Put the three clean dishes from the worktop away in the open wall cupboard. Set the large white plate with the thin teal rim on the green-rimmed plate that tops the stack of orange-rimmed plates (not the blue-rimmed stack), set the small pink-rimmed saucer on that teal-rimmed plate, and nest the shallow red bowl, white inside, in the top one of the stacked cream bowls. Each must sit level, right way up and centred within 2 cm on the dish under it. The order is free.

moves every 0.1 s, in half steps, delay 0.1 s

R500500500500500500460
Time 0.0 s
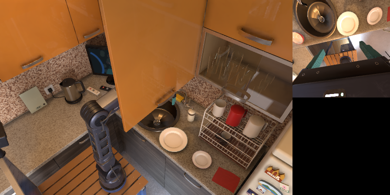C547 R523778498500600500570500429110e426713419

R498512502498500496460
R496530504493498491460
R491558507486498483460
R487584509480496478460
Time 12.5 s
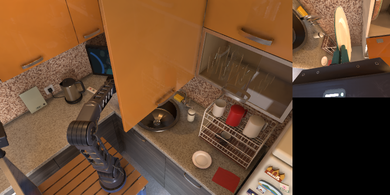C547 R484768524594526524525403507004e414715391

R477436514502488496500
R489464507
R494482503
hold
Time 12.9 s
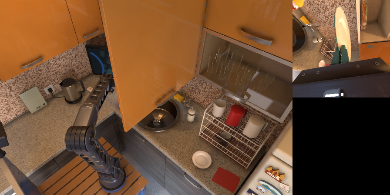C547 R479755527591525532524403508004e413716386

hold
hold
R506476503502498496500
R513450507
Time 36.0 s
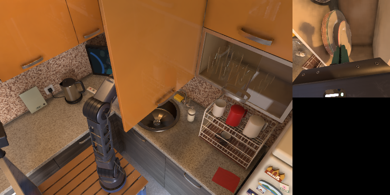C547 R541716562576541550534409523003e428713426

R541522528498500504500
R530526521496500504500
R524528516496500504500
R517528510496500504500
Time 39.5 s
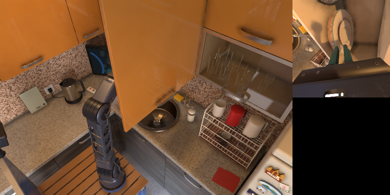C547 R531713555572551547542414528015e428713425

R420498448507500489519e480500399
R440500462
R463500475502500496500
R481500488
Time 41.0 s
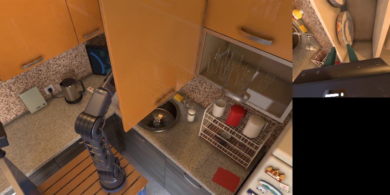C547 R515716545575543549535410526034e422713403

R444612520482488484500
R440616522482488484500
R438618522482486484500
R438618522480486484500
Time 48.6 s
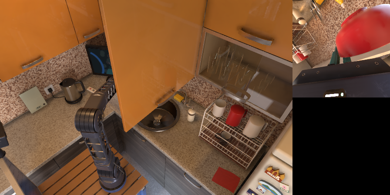C547 R482775556580529553455469584010e420713408

R542378462502506500500
R542376460504506500500
R544376461504506498500
R544376461502504498500
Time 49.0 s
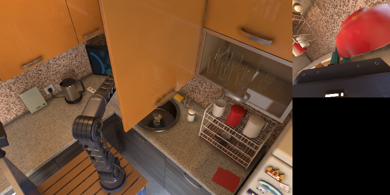C547 R490753549581528551458469585010e419714398

R542376462502504498500
R542376462502506498500
R542376462
R542376462502506498500e506502483
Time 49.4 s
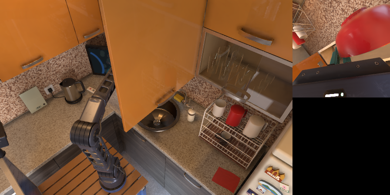C547 R498731542583527549460469586010e419715392

R542378460
R542378462502506498500
R544376459
R544376461502506498500
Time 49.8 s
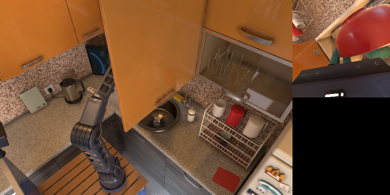C547 R506709535585526546462469587010e420715390

R544378461
R541382464504506498500
R539390464
R529412471
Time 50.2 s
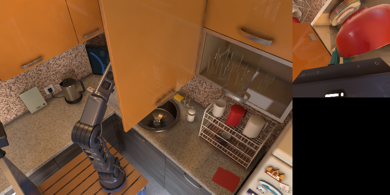C547 R514688528586525544464469588010e421714392

R520438480502502498500
R511466491
R506482495
hold
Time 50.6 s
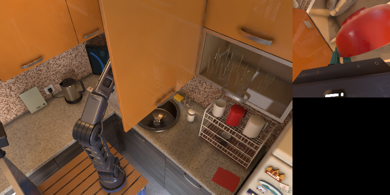C547 R518675524587524542465469589010e421714395

R500496498
hold
hold
R509480505500506500500
R521460510500512500500
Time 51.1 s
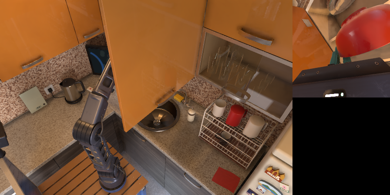C547 R518674524587524542466469589010e421714395

R538432518502520498500
R550414521502524496500
R561402526501528494500
R567404531501528494500
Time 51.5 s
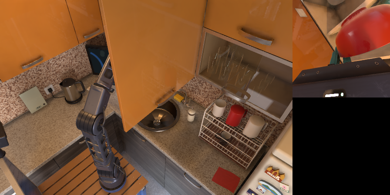C547 R525662527592523531476469592010e423713408

R578420536501522494500
R589440541502516496500
R597464545502510496500
R599482550
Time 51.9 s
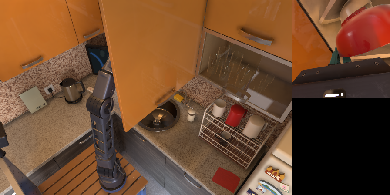C547 R539648533596521519488470595010e430714436

R601494550
R599500550
R593508545500500502500
R580518538501500506500
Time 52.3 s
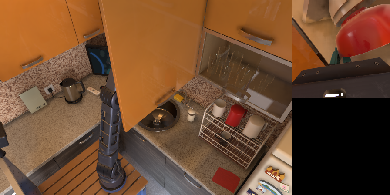C547 R557648543596520518489470595010e444721458

R561532530499500510500
R545544524499500514500
R527544513499500514500
R515542507501500512500
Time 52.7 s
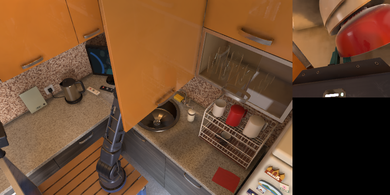C547 R568654548595527518491470595010e460731472

R504536502501500510500
R498532500501500508500
R500522502501500506500
hold
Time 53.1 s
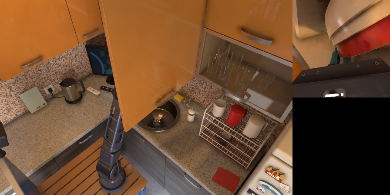C547 R570661549593533518493470595010e459730470

hold
hold
hold
R500500500500500500514
hold
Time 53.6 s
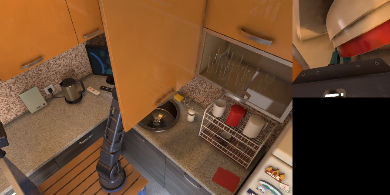C547 R569661549593533518493470595010e458729469

hold
hold
R498492500500500496500
R496476500501500490500
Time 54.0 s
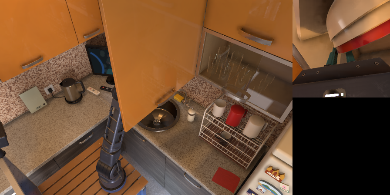C547 R569661549593533518493470595024e458729469

R484462498500500484500
R470456497502500482500
R439460494500500484500
R411474493
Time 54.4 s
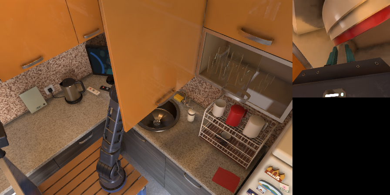C547 R566655548595524518490470595024e455727467

R387488493
R378492490
R375496492
R374496490
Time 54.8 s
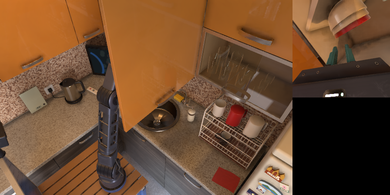C547 R546652547596521518489470595024e440720457

R379496492
R385494491
R403496494
R427496495
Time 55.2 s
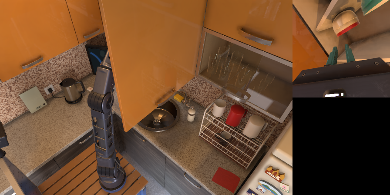C547 R525652545596521518489470595024e430716445

R457498496
R476500500
hold
hold
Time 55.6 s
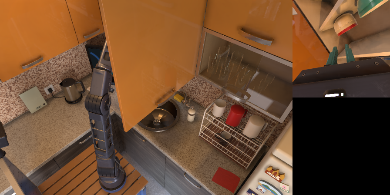C547 R517651544596522518489470595024e427715441

hold
hold
hold
hold
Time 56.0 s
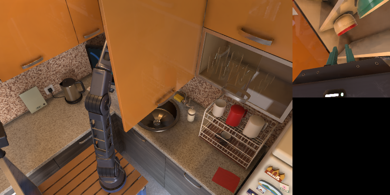C547 R517651545596522518489470595024e427715441

hold
hold
hold
hold
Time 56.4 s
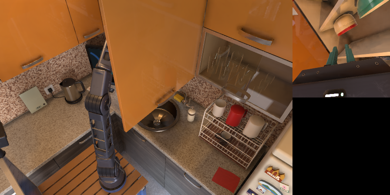C547 R517651545596522518489470595024e427715441

done
